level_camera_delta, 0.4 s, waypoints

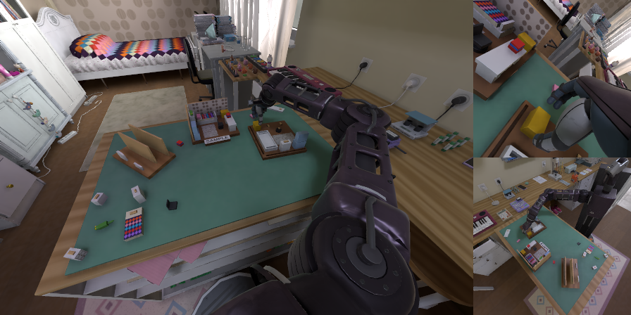R 86 390 599, 3 100 0, -24 1 97, 48, tips 12 9 104, 20 69 106, 5 70 105, -9 34 55, -18 33 49. Base. Head -38 46. Camera 465, -1 73 69, 100 2 0

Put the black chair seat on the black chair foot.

R500482500500500500499t500500500i500501500m500500500r500500500l500500501 B500500500
